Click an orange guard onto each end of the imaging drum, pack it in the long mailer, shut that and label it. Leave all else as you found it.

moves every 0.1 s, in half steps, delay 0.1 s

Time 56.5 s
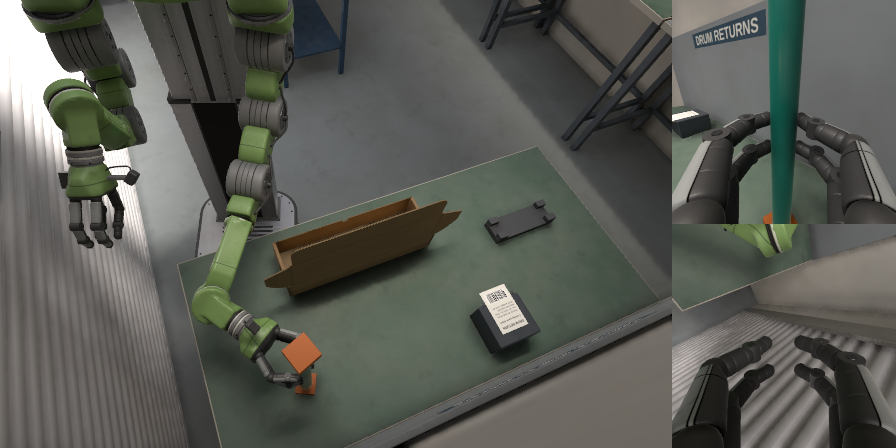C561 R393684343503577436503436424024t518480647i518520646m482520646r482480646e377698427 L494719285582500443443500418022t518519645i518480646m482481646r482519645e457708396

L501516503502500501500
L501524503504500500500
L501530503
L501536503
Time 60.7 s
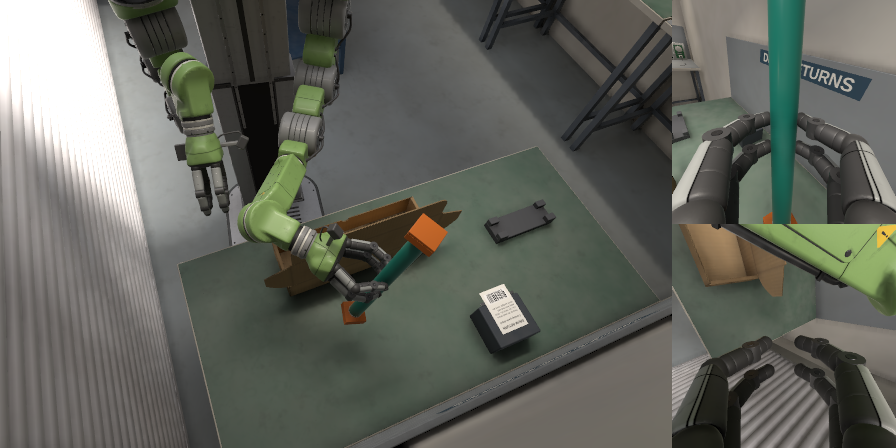C561 R451684366515577437518436425024t518480647i518520646m482520646r482480646e418698445 L536679324591519463465487407022t518518645i518480646m482480646r482519645e492688421

B473545535
B477539530
B482530523
B488520515
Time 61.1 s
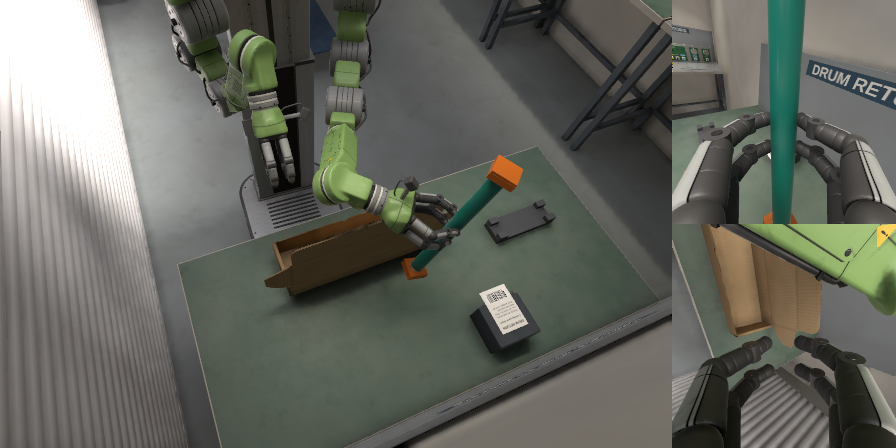C561 R482683384521576439526436428024t518480647i518520646m482520646r482480646e441698458 L571679351594519473475486404022t518518645i518480646m482480646r482519645e516688442

B495510508
hold
hold
hold
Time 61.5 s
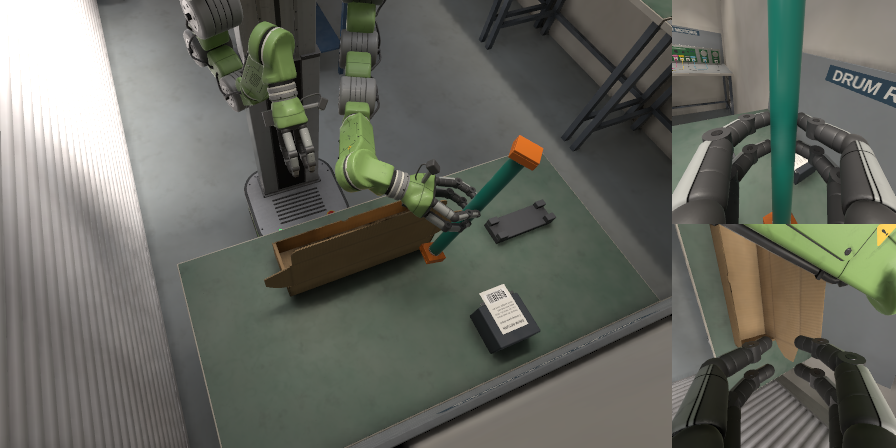C561 R489684388523577440528436429024t518480647i518520646m482520646r482480646e446698462 L579679359595519475478487403022t518518645i518480646m482480646r482519645e522688448

hold
hold
hold
hold
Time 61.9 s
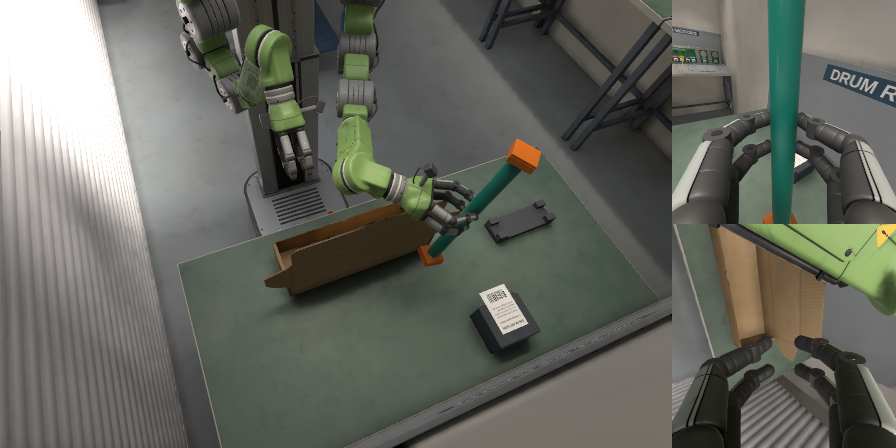C561 R489684388523576440528436429024t518480647i518520646m482520646r482480646e446698462 L579679358595519476478487403022t518518645i518480646m482480646r482519645e522688448

hold
hold
L500498504496498514500
L502496510492496529500
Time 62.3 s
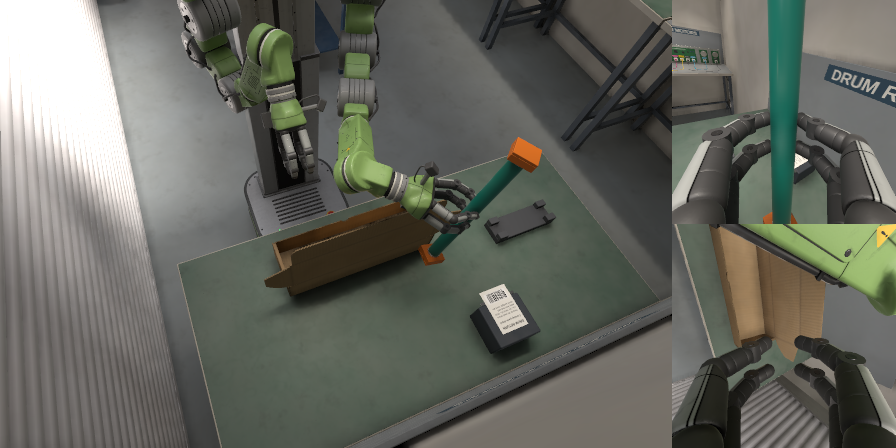C561 R489684388523577440528436429024t518480647i518520646m482520646r482480646e446698462 L579679358595519476478487403022t518518645i518480646m482480646r482519645e522688448

L502494514484496541500
L498494519477496551500
L490494524470494552500
L484494526465492550500
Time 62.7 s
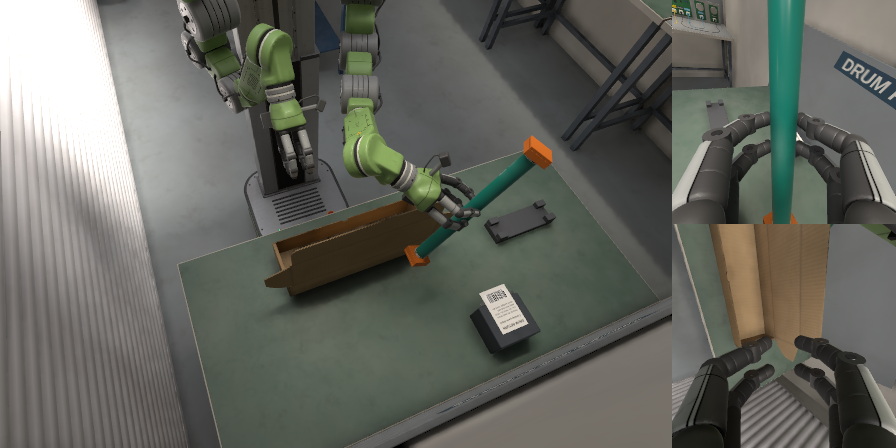C561 R489684388523577440528436429024t518480647i518520646m482520646r482480646e446698462 L579680360587542474487470405022t518518645i518480646m482480646r482519645e525684448

L477492523465492550500
L474488519467494551500
L468486514474498554500
L461486509483504558500
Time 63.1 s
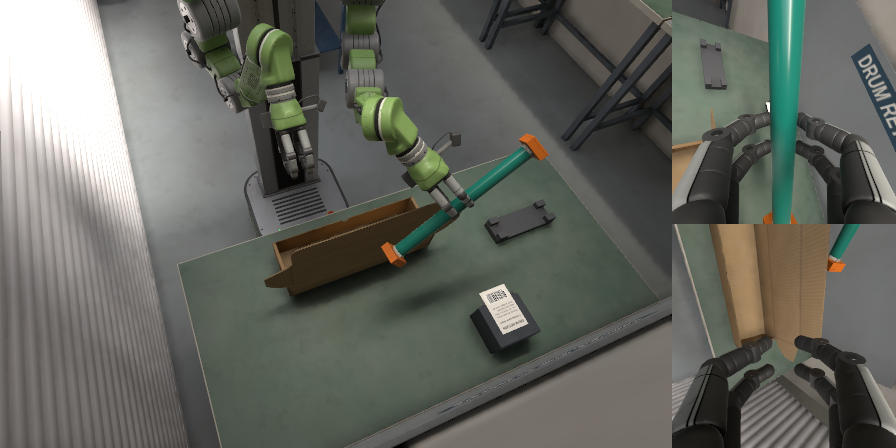C561 R489684388523577440528436429024t518480647i518520646m482520646r482480646e446698462 L573679364568564464507445417022t518518645i518480646m482480646r482519645e528682451

L451488511497508557500
L444496519510514557500
L434512536521516551500
L429530552529516543500
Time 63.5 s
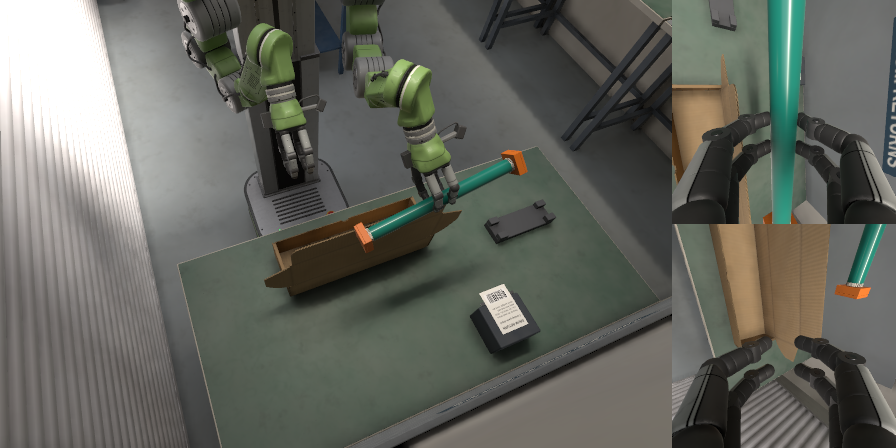C561 R489684388523577440528436429024t518480647i518520646m482520646r482480646e446698462 L562678366534584458525448418022t518518645i518480646m482480646r482519645e533673453

L430550561529512533500
L431564562529506524500
L434578556523500517500
L437584549519496513500
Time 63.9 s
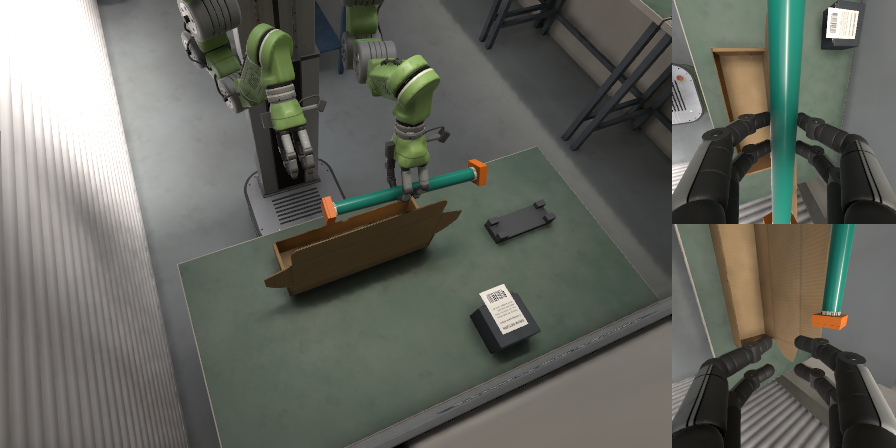C561 R489684388523577440528436429024t518480647i518520646m482520646r482480646e446698462 L546688378508596473528472408022t518518645i518480646m482480646r482519645e532669460

L437590538515494511500
L438594527513492510500
L442598514516492507500
L446598498521494503500
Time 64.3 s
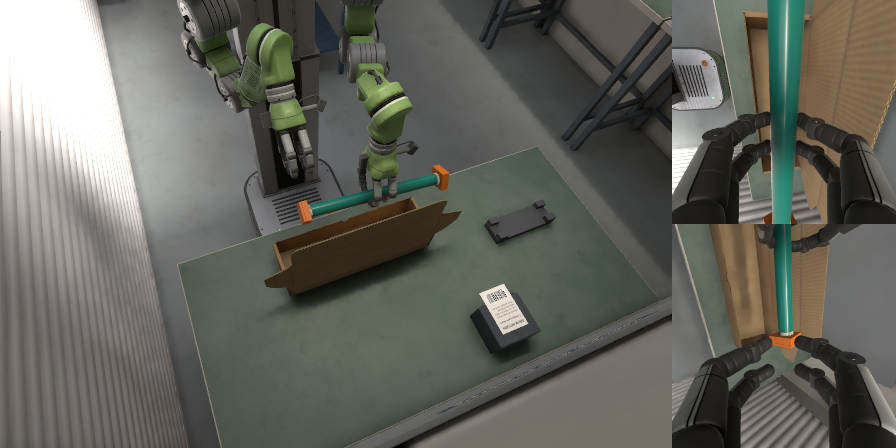C561 R489684388523577440528436429024t518480647i518520646m482520646r482480646e446698462 L531710387500599485535486407022t518518645i518480646m482480646r482519645e527679467

L464590482522496501500
L482580470518498499500
L498562469509500500500
L507542475
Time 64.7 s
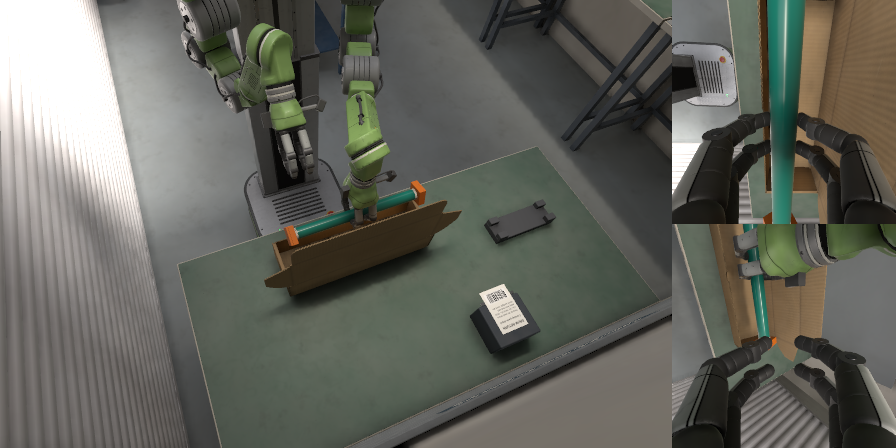C561 R489684388523577440528436429024t518480647i518520646m482520646r482480646e446698462 L524728383500600499538499407022t518518645i518480646m482480646r482519645e525681459

L508520486
L505502498498500499500
L503496503
hold
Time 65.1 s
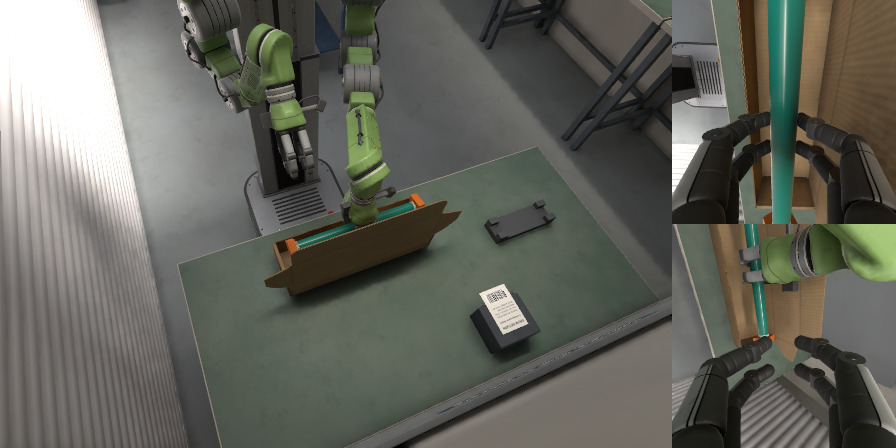C561 R489684388523577440528436429024t518480647i518520646m482520646r482480646e446698462 L526734379500600501538501407022t518518645i518480646m482480646r482519645e525683456

hold
hold
L500498500
hold
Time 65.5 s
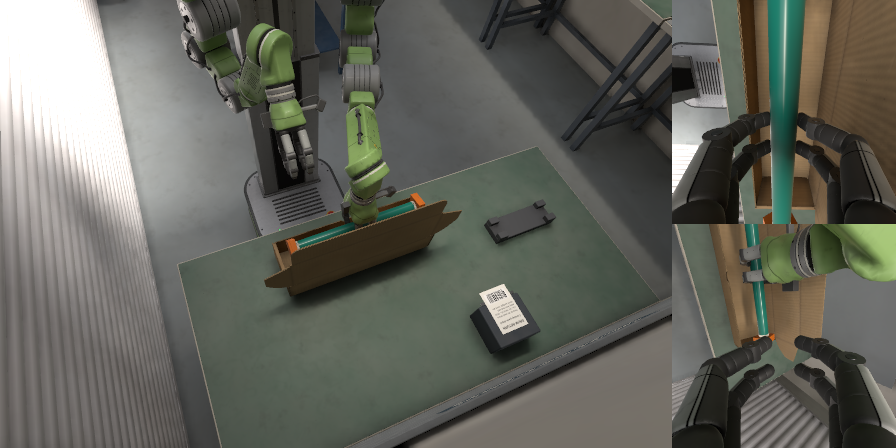C561 R489684388523577440528436429024t518480647i518520646m482520646r482480646e446698462 L526734379500600500538500407022t518518645i518480646m482480646r482519645e525683456

L499496502
hold
hold
hold
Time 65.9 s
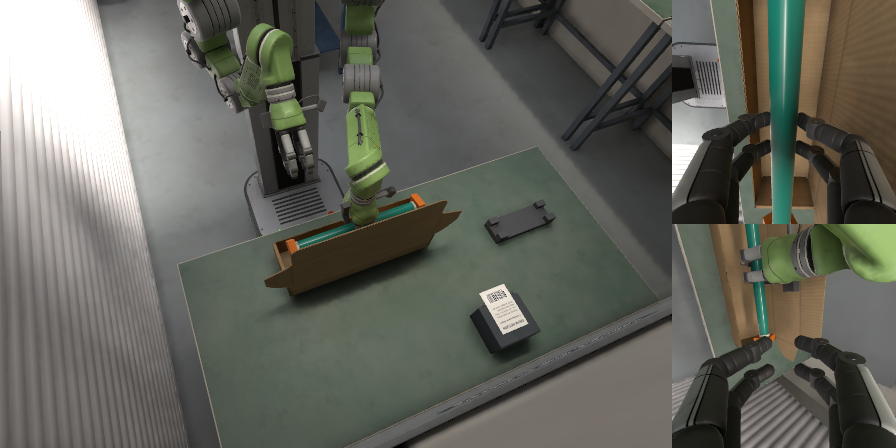C561 R489684388523577440528436429024t518480647i518520646m482520646r482480646e446698462 L526734379501600500538500407022t518518645i518480646m482480646r482519645e525683455

L496512498
L495528496i499550463m499550463r499451464
L493540495i499550463m499550463r499451464
L496550494i499550463m499550463r499451464
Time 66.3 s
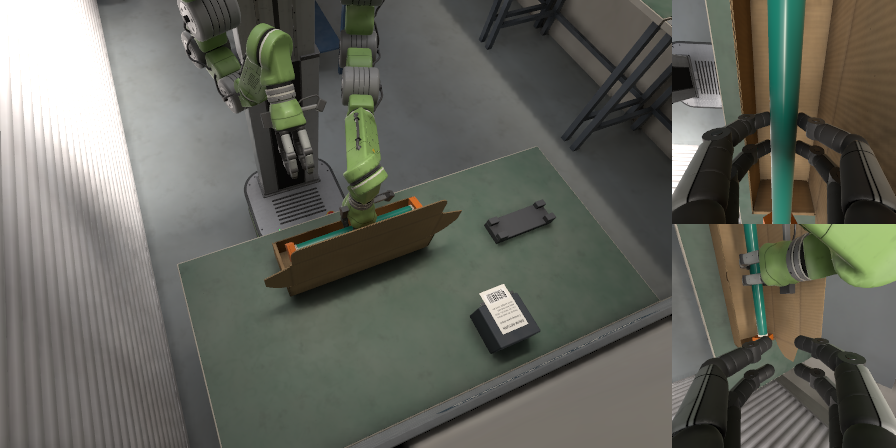C561 R489684388523577440528436429024t518480647i518520646m482520646r482480646e446698462 L525738378501600501538500407022t518518645i518480646m482480646r482519645e525684455

L498556495i499550463m499550463r499451464
L502554496i499550463m499550463r499451464
L502546496i499550463m499550463r499451464
L503540499i499550463m499550463r499451464
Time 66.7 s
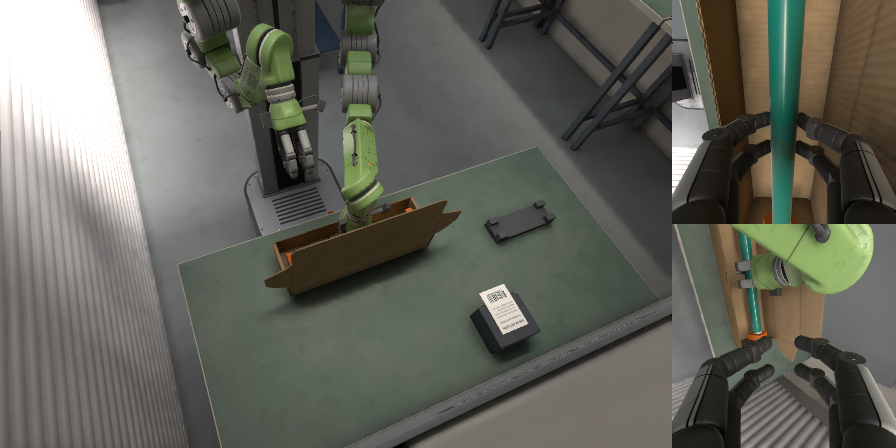C561 R489684388523577440528436429024t518480647i518520646m482520646r482480646e446698462 L525751376500600501538501407022t518518645i518480646m482480646r482519645e525689453

L502528501i499550463m499550463r499451464
L502518501t500471485i499542475m499541475r499460476
L499508502t500490496i499516494m499516494r500484494
Lt500501500i500500501m500500501r500500501
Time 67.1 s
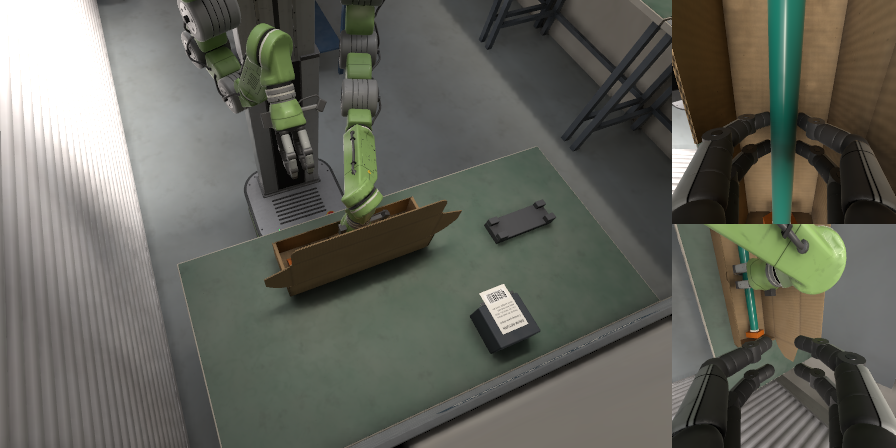C561 R489684388523577440528436429024t518480647i518520646m482520646r482480646e446698462 L525757376500600501538500407023t519519645i518480646m482480646r482519645e525692453

Lt500501500i500499500m500499500r500501500
Lt500501500i500499500m500499500r500501500
Lt500501499i500499499m500499499r500501499
Lt500503499i500498499m500498499r500503499
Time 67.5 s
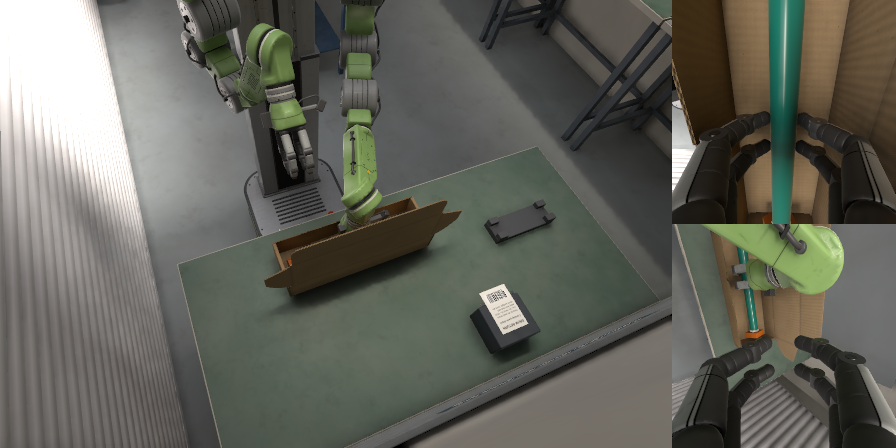C561 R489684388523577440528436429024t518480647i518520646m482520646r482480646e446698462 L525757376500600500538500407029t519522646i518477647m482477647r482522646e525692453

Li500497499m500498499
Lt500502500i500498500m500498500r500502500
Lt500500501m500499500
hold
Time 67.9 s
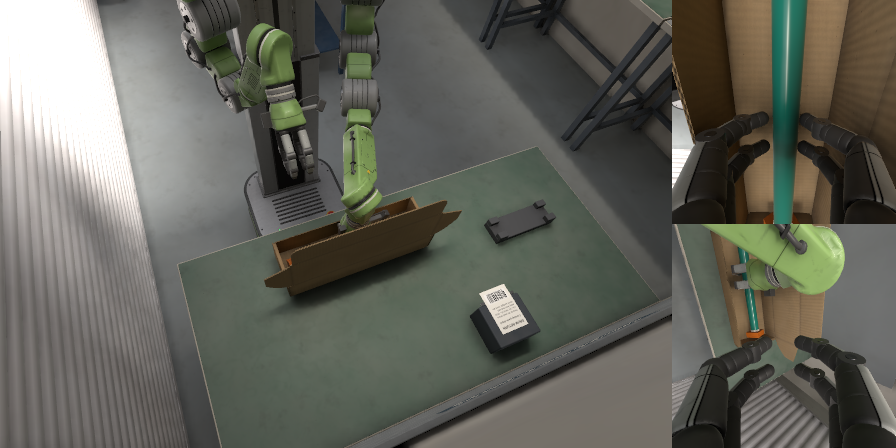C561 R489684388523577440528436429024t518480647i518520646m482520646r482480646e446698462 L525757376501600500538500407034t519524645i518475646m482475646r482524646e525692453

Lt500499500r500499500
hold
hold
Lt500499500
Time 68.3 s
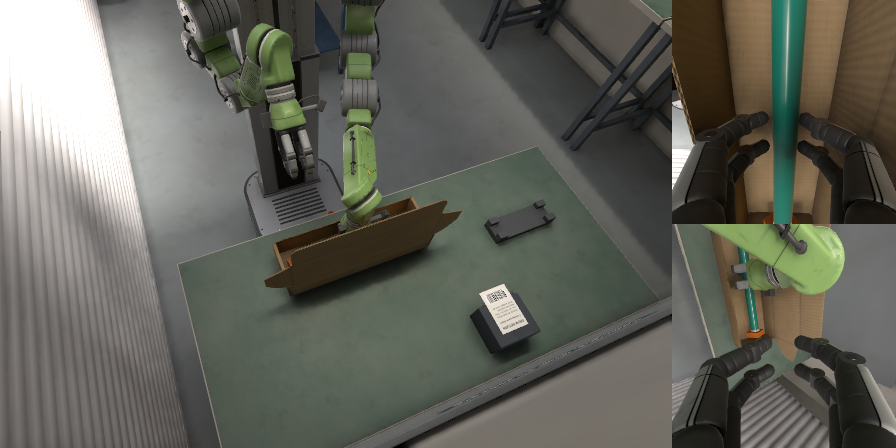C561 R489684388523577440528436429024t518480647i518520646m482520646r482480646e446698462 L525757376501600500538500407033t519524645i518475646m482475646r482524646e525692453

hold
hold
hold
R500498496493494512500t500499500i500501500m500501500r500499500
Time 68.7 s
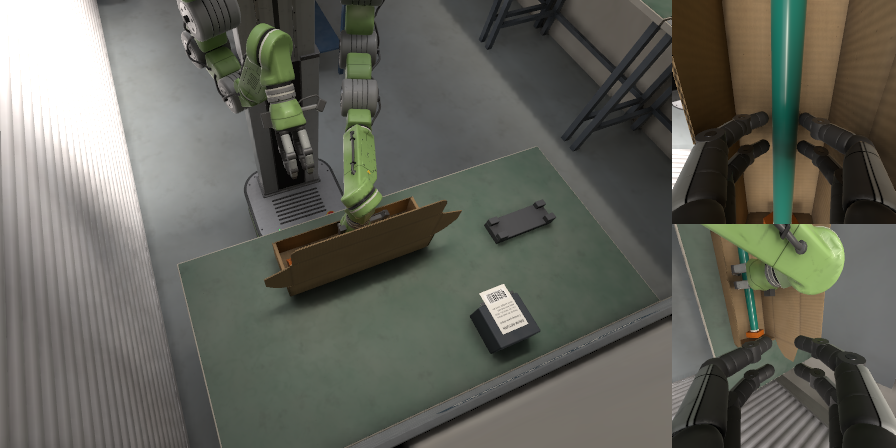C561 R489684388523577440528436429024t518480647i518520646m482520646r482480646e446698462 L525757376501600500538500407033t519523645i518475646m482475646r482524646e525692453

R499498488486488527500e513502495
R499498482480484539500
R500496476475480548500r500499500
R497496472473478551500
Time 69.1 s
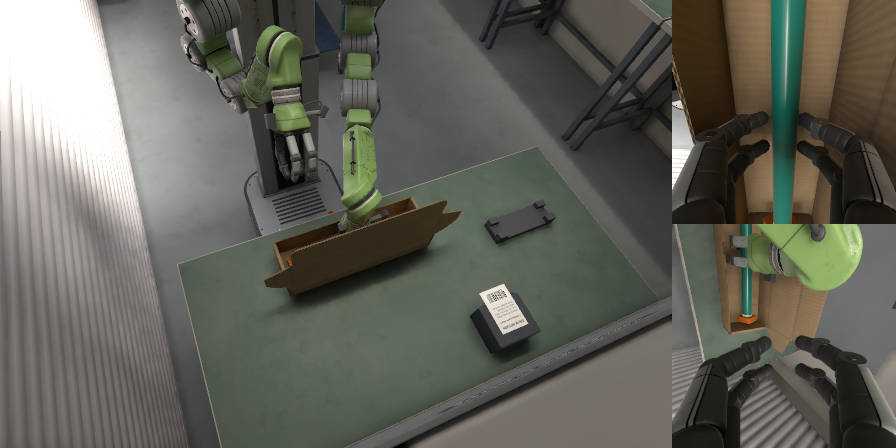C561 R488683384513573433548436440026t518479647i518520646m482520646r482480646e448698462 L525757376501600500538500407033t519523645i518475646m482475646r482524646e525693453

R496498474473478551500 Lt500500501i500502500m500501501r500499501
R495496476472478553500 Lt500498501i500504500m500503501r500497501
R495496476474480554500 Lt500502501i500500501m500500501r500501500
R495496476478482556500 Lt500487495i500521492m500521492r500479492
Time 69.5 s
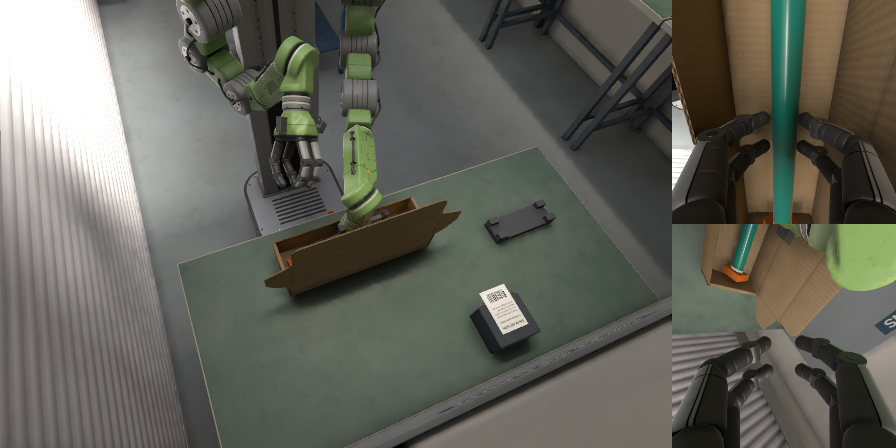C561 R487683378498560420579452462026t518479647i518521646m482521646r482479647e450701464 L525757376501600500538500407030t519523646i518477646m482477647r482523647e525693453

R495496476479482557500 Lt500470486i500541477m500542477r500459477
R494494478481482557500 Lt500464480i500548467m500548467r500451468
R493494477481484557500 Lt500467482i500544472m500545471r500454471
R492494479481484557500 Lt500470485i500541476m500542475r500458475
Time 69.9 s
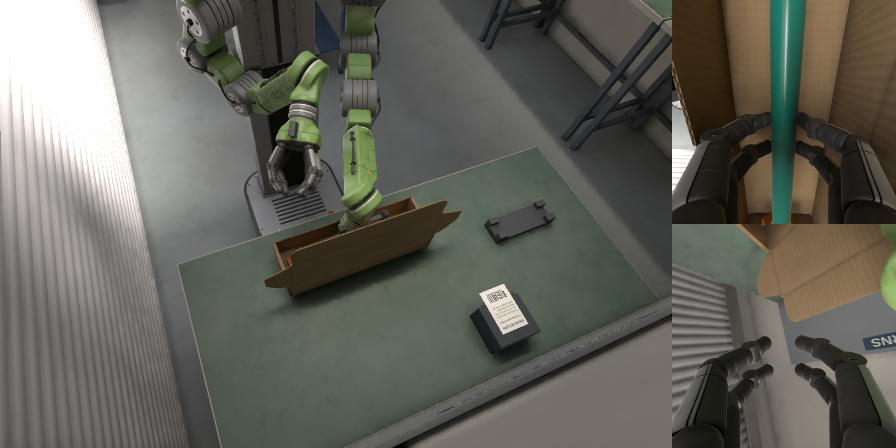C561 R486681371487544411597486479026t518479647i518521646m482521646r482479647e449704466 L525757376501600500538500407023t519519645i518481645m482480645r482519645e525693453

R494494480480484559500 Lt500474487i500538479m500538479r500462479
R494492480482486560500 Lt500476489i500536482m500536481r500464481
R495492481485488559500 L500492504t500477490i500534483m500534483r500466483
R495492481485490559500 L499472506t500478490i500533483m500533483r500467483
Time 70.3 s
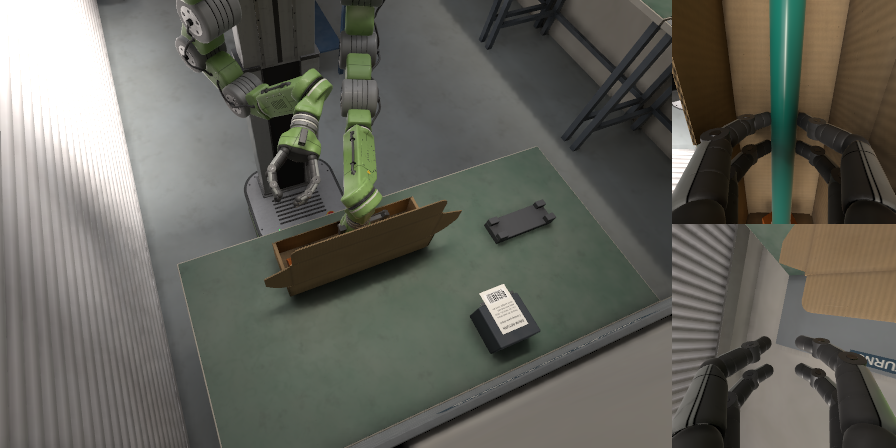C561 R484679366482525405596528490026t518479647i518521646m482521646r482479647e447707468 L525757376501600500538500407023t519519645i518480645m482480645r482519645e525693453

R495492481486490562500 L499444508i500532484m500532484r500468484
R495492481486492562500 L495414515t500479491i500531485m500531485r500468485
R495490482486492562500e492522503 L492394523r500469485
R496490483487492560500e494524499 L493386525505500498500
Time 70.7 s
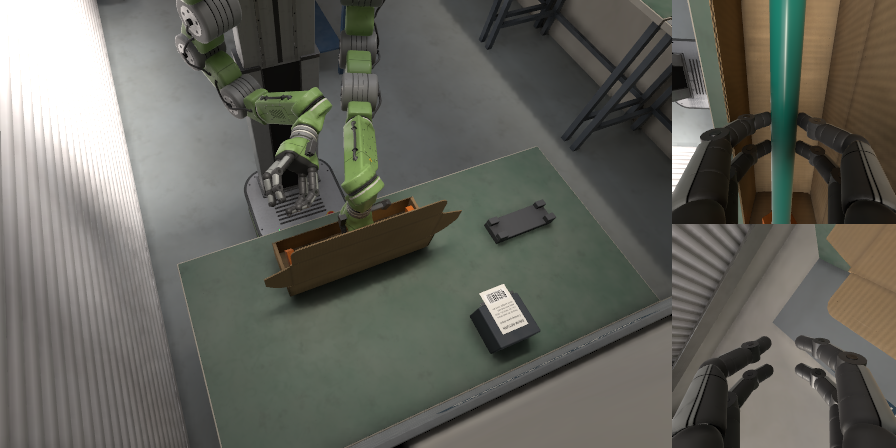C561 R484677361482506402574567490026t518479647i518521646m482521646r482479647e445709469 L524743378500600500538500407024t519520645i518480645m482480645r482520645e525689455

R497490481487494560500e490514502 L496386524i500530486m500531486e498454495
R498492479486496562500 L497384516506502496500t500480491m500530486
R500494480486496562500 L500386511505504493500t500480492r500470486
R499492482487498560500 L506384501500508489500
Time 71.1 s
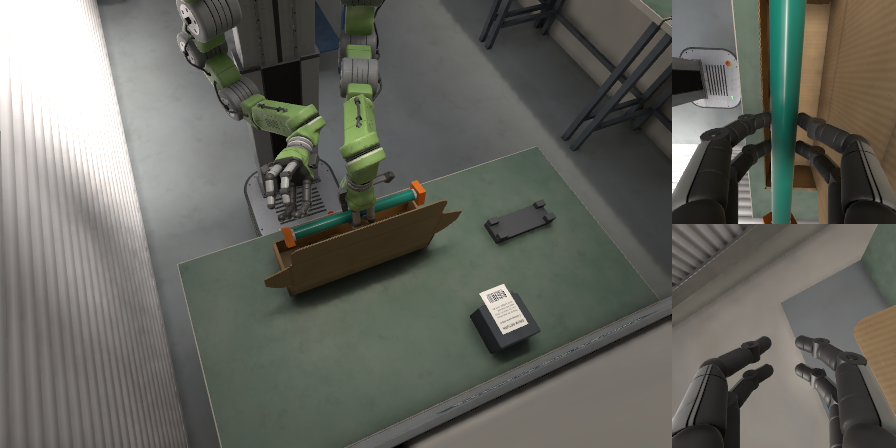C561 R483675355489486402532593484026t518479647i518521646m482521646r482479647e442713470 L523716382504600503536501407024t519520645i518480645m482480645r482520645e523673455

R499492482487498560500 L515388491497510488500
R501492483486498562500 L536396483494510493500i500529487m500529486
R501492483486500562500 L559410480494508499500t500481492i500528488m500528487r500471487
R502492481486502562500 L585432481494506504500i500527488m500527488r500472487e543462477
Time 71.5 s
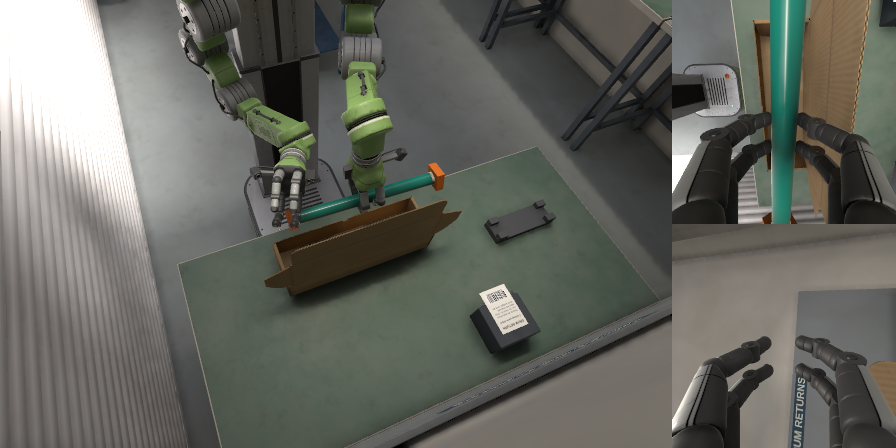C561 R484673351499473404487596474026t518479647i518521646m482521646r482479647e440714470 L531694378509600499530496405024t519520645i518480645m482480645r482520645e525658452

R504494480484502561500 L603452484494502508500t500482493i500527489r500473488e558478477
R504496482484502561500 L611468492495500515500t500483493i500526489m500526489
R502496481484502561500 L614478500495500517500r500474488
R501492483482502560500 L614484509495502517500
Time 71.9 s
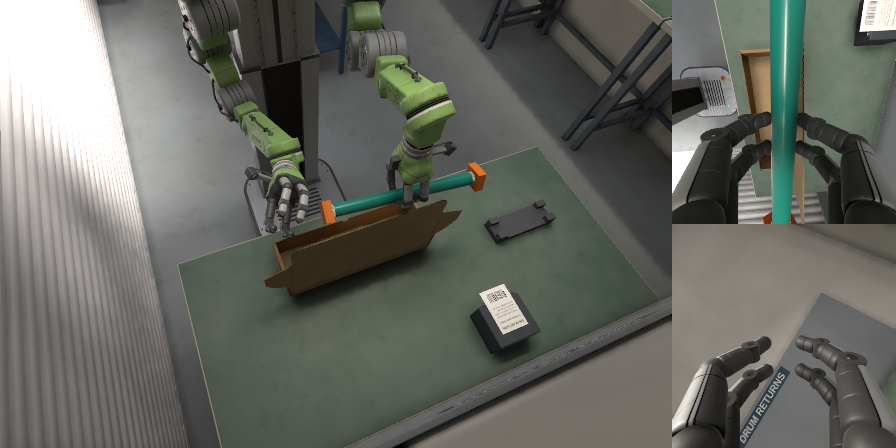C561 R485672347510465407451580465026t518479647i518521646m482521646r482479647e439714469 L551687376501600496529496404024t519520645i518480645m482480646r482520645e535654449

R501494483482502560500 L613492517495504517500i500525490m500525490r500475489
R501496483480504559500 L610508524495502517500t500484494
R500498480479504558500 L603524528495496517500
R500498480479502558500 L592548530497490516500i500524490
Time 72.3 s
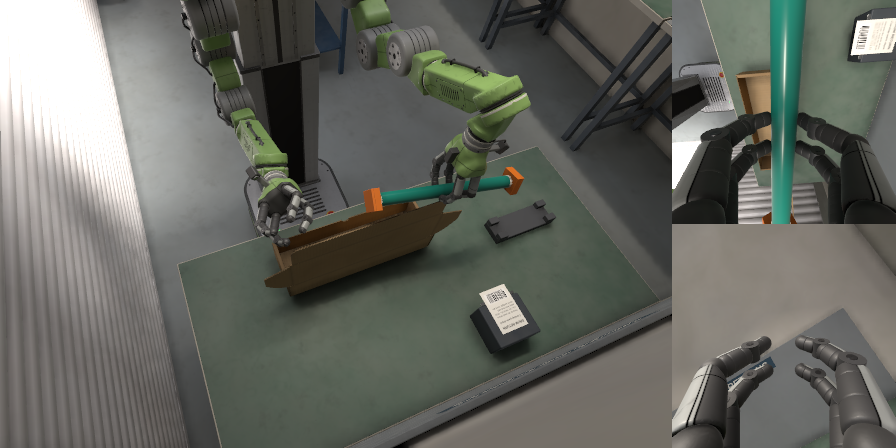C561 R486671342525459412421544457026t518479647i518521646m482521646r482479647e439716467 L575688379487599492528496404024t519520645i518480646m482480646r482520645e552653450

R500500480479502558500 L576568527498486514500m500524490
R500500480477502558500 L548580519501488513500i500523491r500476490
R497500481475502557500 L525580513500492509500
R495504481475502557500 L504572506t500485495i500522491m500522492r500478492
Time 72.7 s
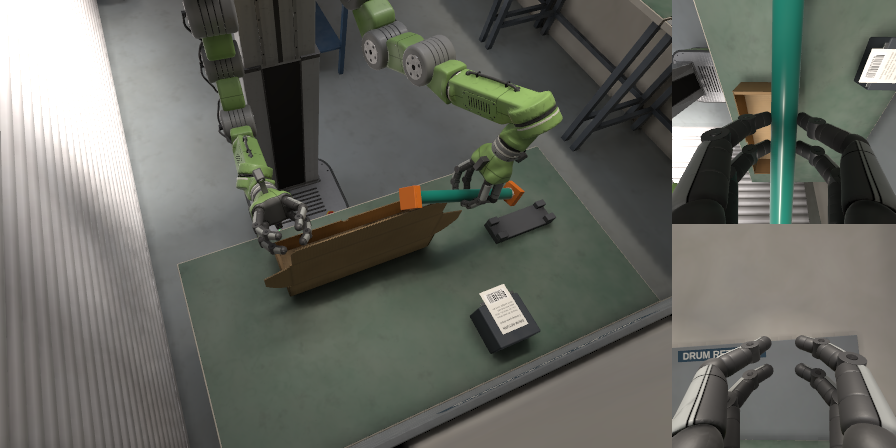C561 R487671337543459420411492456026t518479647i518521646m482521646r482479647e440728456 L590705384476597490537500407024t519520646i518480646m482481645r482518645e564664454

R497506481473500556500 L491552500t500486495i500521492m500519493r500481493
R496506483472500558500 L489524500501500498500t500489496i500517494m500508497r500491497
R496506485471500557500 L492506503t500493497i500512496m500498501r500503501
R495506487471498555500 Lt500495498i500508497m500494502r500506502
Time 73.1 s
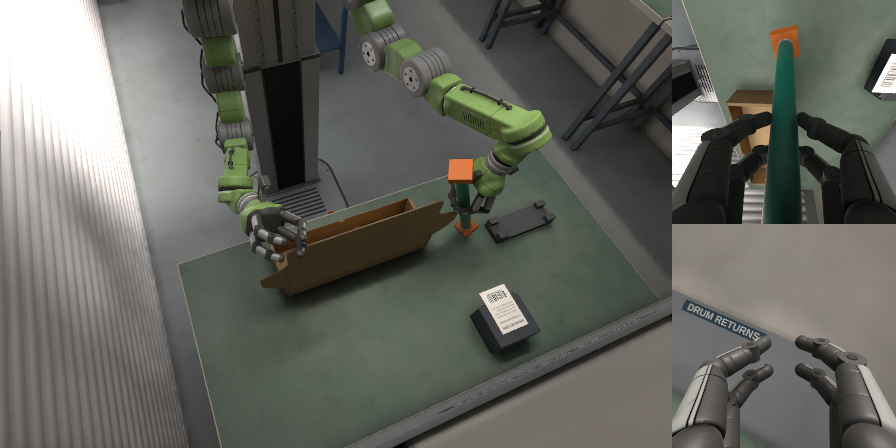C561 R487672334558463427421452462026t518479647i518521646m482521646r482479647e439729450 L589713384476597490537500407024t519520646i518480646m482493642r482506641e564670454

R495506487470496554500 Lt500497499i500505499m500493503r500508503
R495508487468494554500 Lt500498499i500503499m500492503r500508503
R493508486468492554500 Li500502499m500493502r500507502
R492510488468492554500 Lt500499500i500501500m500494502r500506502
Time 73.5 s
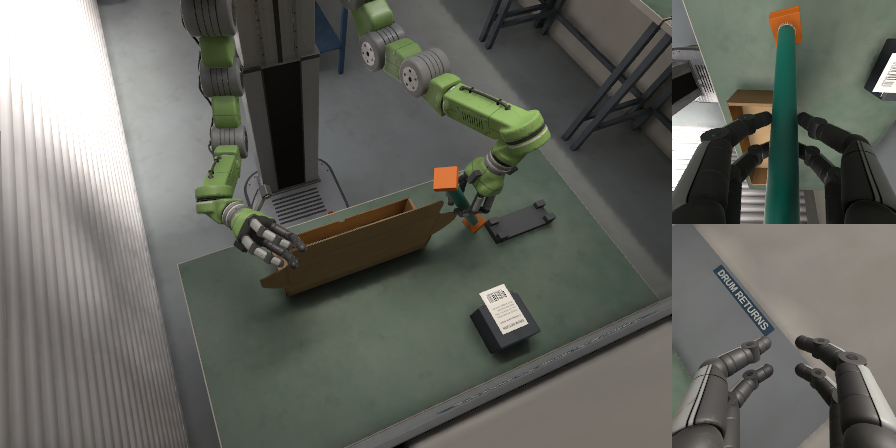C561 R487675331573473437449418476026t518479647i518521646m482521646r482479647e436726441 L589713384476597490537500407026t519521646i518479646m482486645r482514645e564670454

R491508490466492553500 Lt500498500i500503499m500499500r500501500
R491508492465490550500 Lt500495498i500509497m500508497r500492497
R490510493465488550500 Lt500490497i500515495m500513495r500487495
R487512494465486550500 Lt500492497i500511496m500509496r500490496
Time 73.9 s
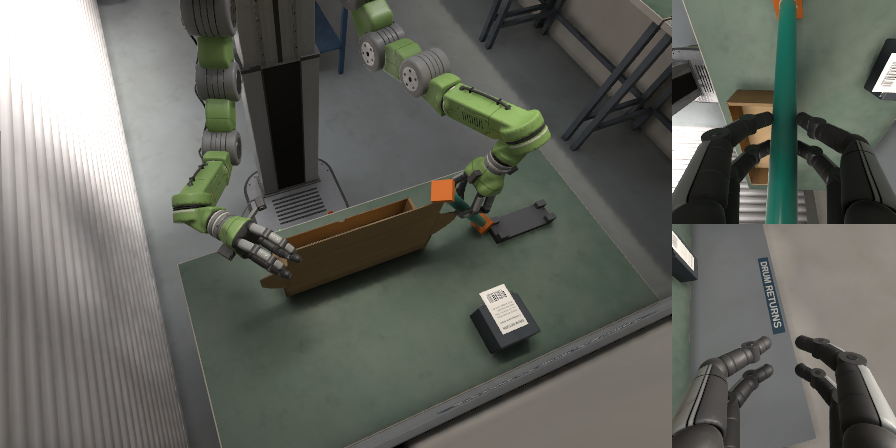C561 R485677328585487448485401499026t518479647i518521646m482521646r482479647e433720432 L589712384476597490537500407023t519520645i518481645m482484645r482516645e564670454

R486512496465484550500 Lt500494498i500509497m500504499r500496499
R486512496465482550500 Lt500497499i500506498m500499500r500501500
R487512499466480548500 Lt500498499i500503499m500497501r500503501
R487512501466478548500 Lt499499500i500501500m500495501r500504501
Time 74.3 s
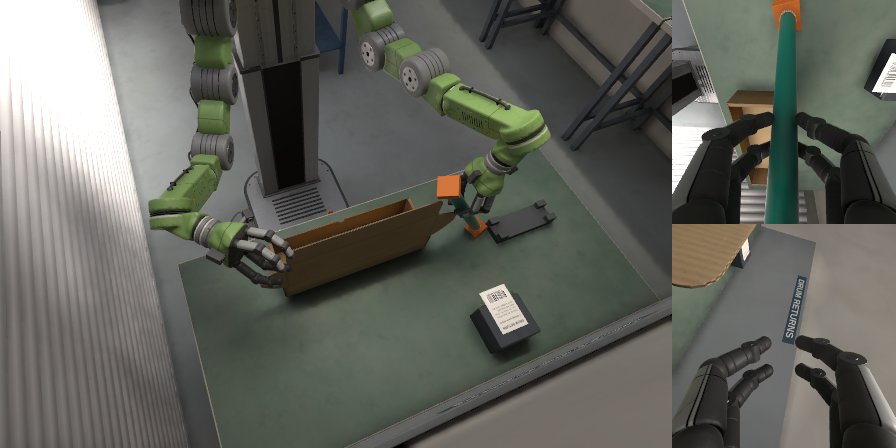C561 R483681327591507460519406527026t518479647i518521646m482521646r482479647e430713423 L589712384477597490537500407022t519520645i518482645m482485644r482515644e563670454

R485514500464476547500 Li500502500m500497501r500502501
R486514502465472546500 Lt500495499i500506499m500504499r500495499
R488514503471472542500 Lt500492498i500510497m500508497r500491497
R490506502482484525500 Lt500494498i500509497m500507498r500493498
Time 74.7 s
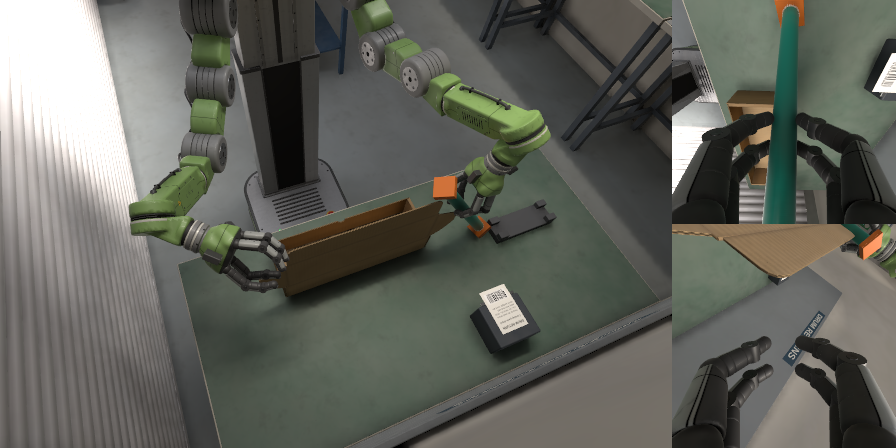C561 R480685327592529472540428556026t518479647i518521646m482521646r482479647e428704414 L589712384476597490537500407022t518520646i518481646m482483645r482516645e564670454

R497500503493494510500 Li500508498m500504499r500496499
Lt500496499i500505499m500501500r500499500
Lt500497500i500503500m500499501r500501501
Lt500498500i500502500m500498501r500502501
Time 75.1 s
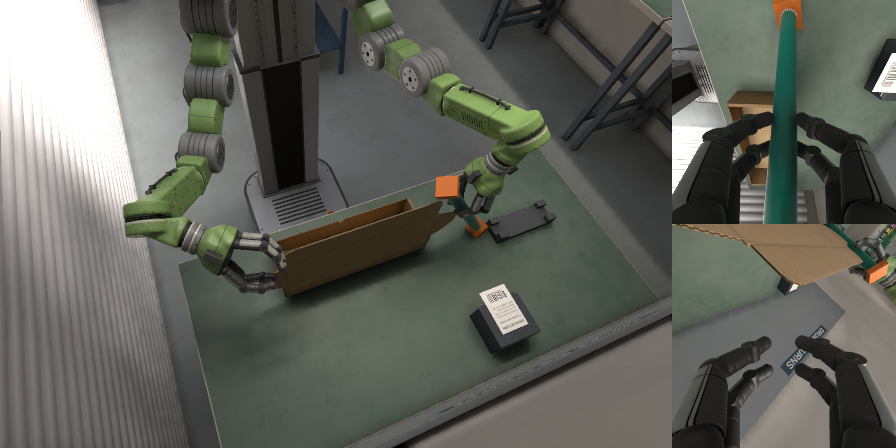C561 R479686327590535475543434562026t518479647i518521646m482521646r482479647e427700411 L589712384476597490537500407022t519519646i518481646m482484645r482515645e563670454

Lt500499500
R500498504 Li500502499m500498500r500502500
R502498505 Li500501499
hold
Lt500499500
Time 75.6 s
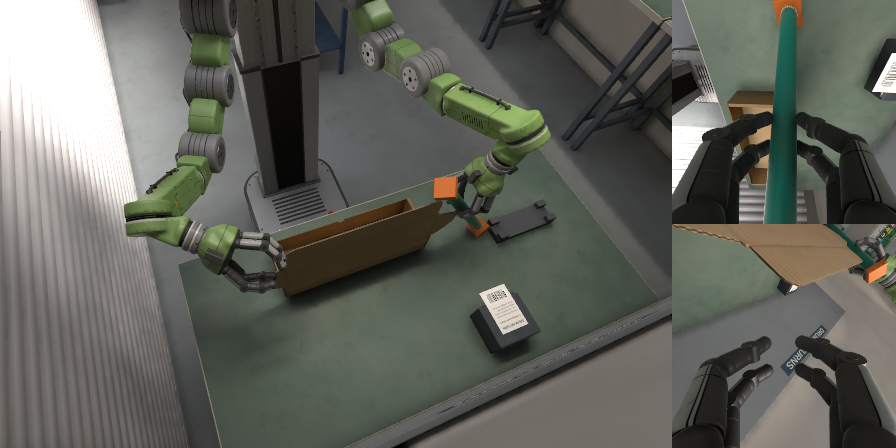C561 R479686328590535475543434562026t518479647i518521646m482521646r482479647e428700412 L589712384476597490537500407024t519520646i518480646m482482646r482518646e564670454

Li500501500r500501501
hold
R497502503493494510500 Lt500500499
R491510505480480526500 Lm500499501
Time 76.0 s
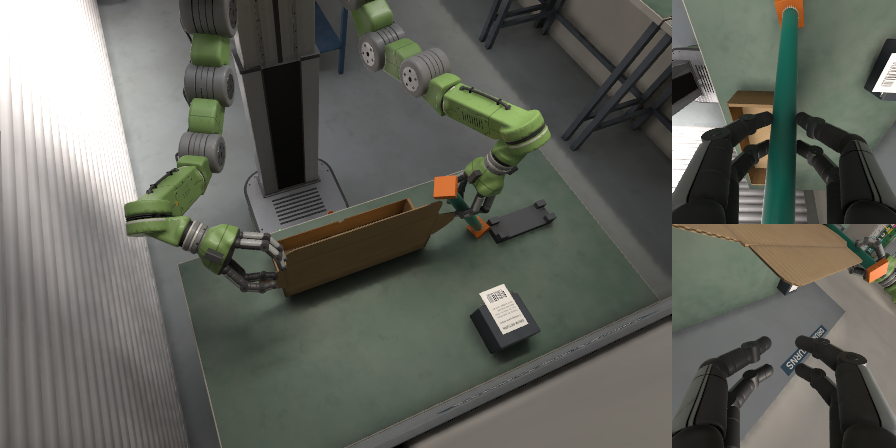C561 R479686328590536476543435563026t518479647i518521646m482521646r482479647e428700412 L589712384476597490537500407024t519520647i518480646m482481646r482519647e564670454

R489514506472470538500
R488518508471464542500 Lt500499500
R491520511473458541500
R492520514479454539500
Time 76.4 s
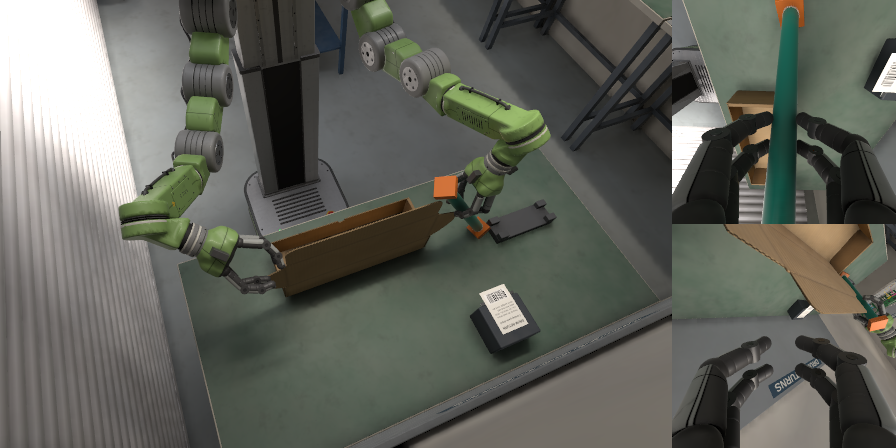C561 R477691329581558489537465586026t518479647i518521646m482521646r482479647e429690405 L589712384476597490537500407024t519520646i518480646m482480647r482519647e564670454

R494520515480454539500
R495522515481452538500
R496522518481452538500
R496522520481452538500
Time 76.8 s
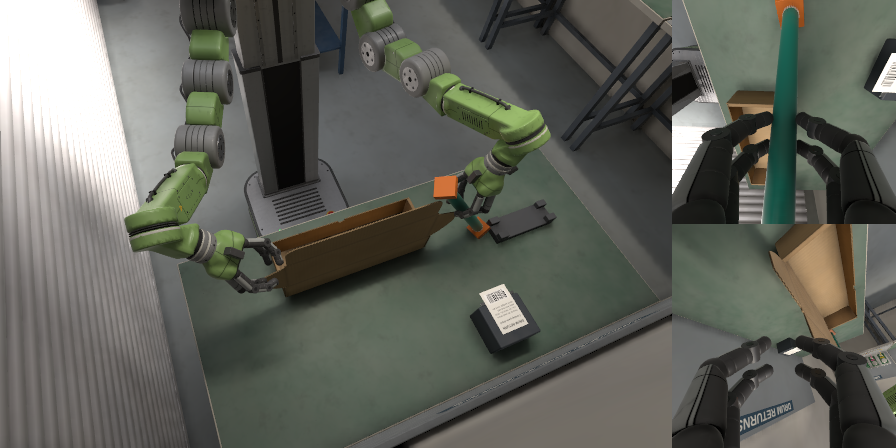C561 R475696332566575503514483598026t518479647i518521646m482521646r482479647e433682401 L589712384476597490537500407024t519520646i518480646m482480647r482519647e563670454

R496522518481452538500
R496522520481452538500
R497524521482454536500
R499530522485460533500
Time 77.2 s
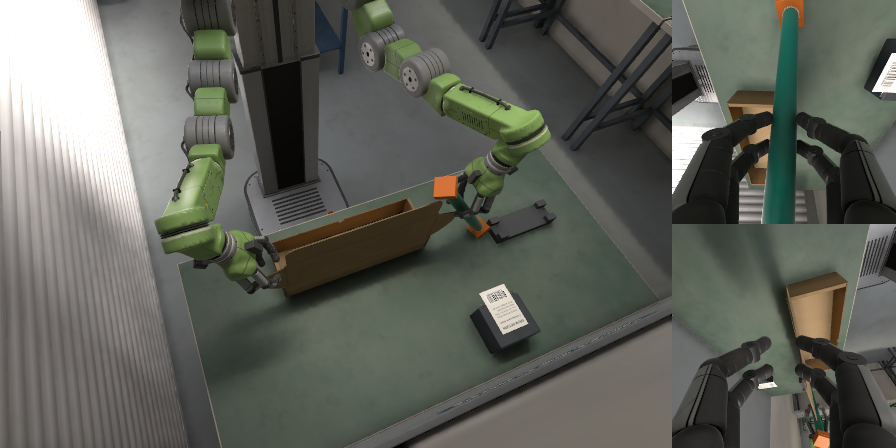C561 R474702335540591510481497598026t518479647i518521646m482521646r482479647e440673401 L589712384476597490537500407024t519520646i518480646m482480647r482519647e563670454

R503536519490470524500
R507544514494484513500e519526511
R507538510498494505500e512524507
R502518505e505512502
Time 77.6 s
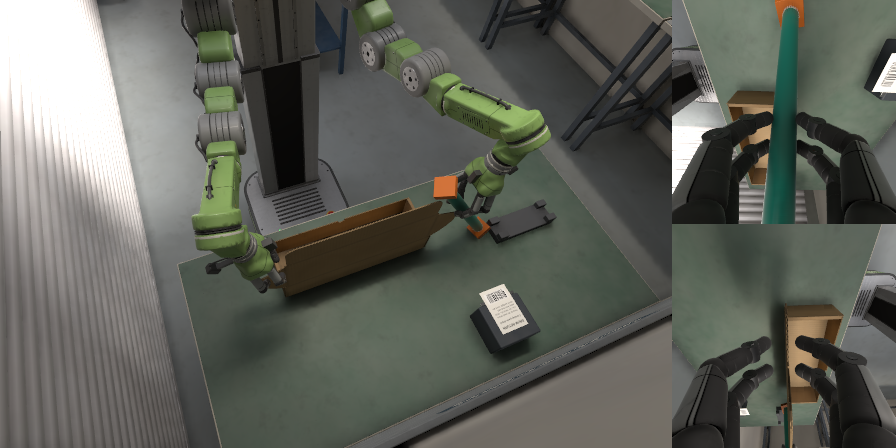C561 R474712338524597510463499593026t518479647i518521646m482521646r482479647e446675404 L589712384476597490537500407024t519520646i518480646m482480647r482519647e563670454

R500502504
hold
hold
hold
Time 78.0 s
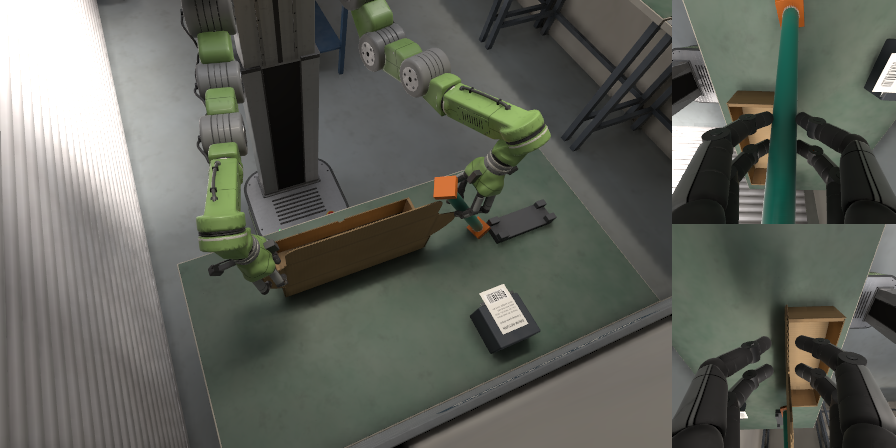C561 R475713338524597510463500593026t518479647i518521646m482521646r482479647e446676404 L589712384476597490537500407024t519520646i518480646m482480647r482519647e563670454

hold
R498496505
hold
hold
hold
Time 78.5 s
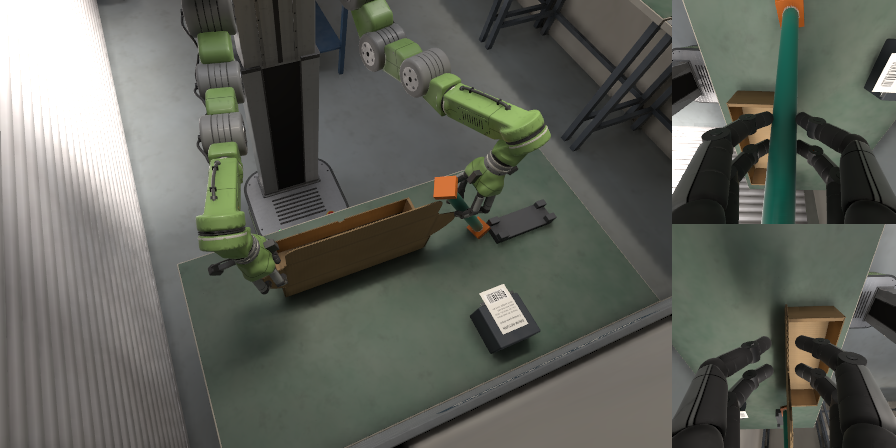C561 R475712338524597510463500593026t518479647i518521646m482521646r482479647e446675404 L589712384476597490537500407024t519520646i518480646m482480647r482519647e563670454

R486498502 L486498498
R473500501 L474500495
R481512503e491502500 L476512496
R495526507e500510504 L483526499
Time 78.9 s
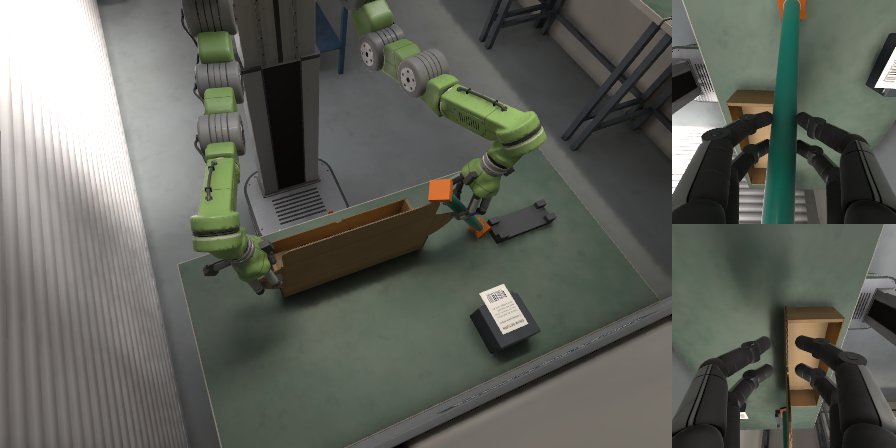C561 R472713337524597510463500593026t518479647i518521646m482521646r482479647e445675404 L586713383476597490537500407025t519520646i518480646m482480647r482519647e562671454

R507536510e505516509 L487538501
R512538507e505516509 L489542500i500501500
R510532507 L491536500
R506524507t500503500i500497500m500497500r500503500 L493524501t500498499i500503499m500503499r500498499
